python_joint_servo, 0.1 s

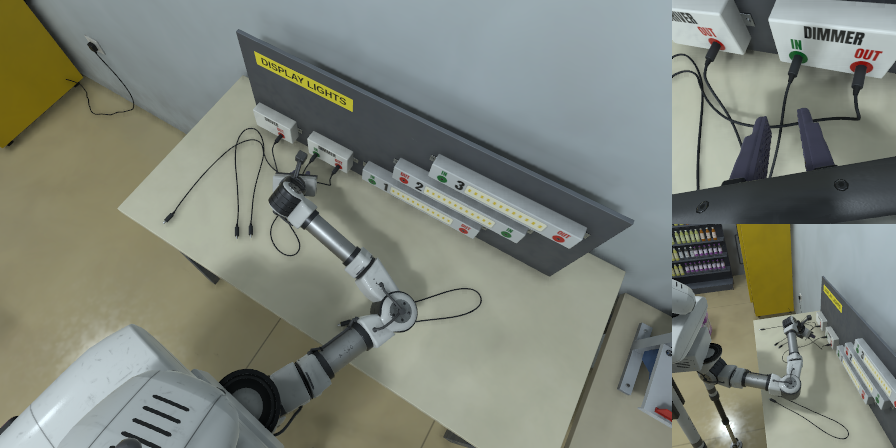R joints 22 82 -75 114 -129 80 55, 747 331 101, 59 39 -70, 55 -83 0, 27. Torso joints 538. Base. Camera 349 -134 1116, 31 26 -91, 63 -77 -1
arm.servo_j([0.385, 1.425, -1.312, 1.991, -2.253, 1.404, 0.953])
arm.gripper.move(0.027)
torso.move(0.538)
base.move(0.000, 0.000, 0.000)

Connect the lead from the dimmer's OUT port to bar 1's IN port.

arm.servo_j([0.387, 1.400, -1.297, 1.988, -2.094, 1.246, 0.665])
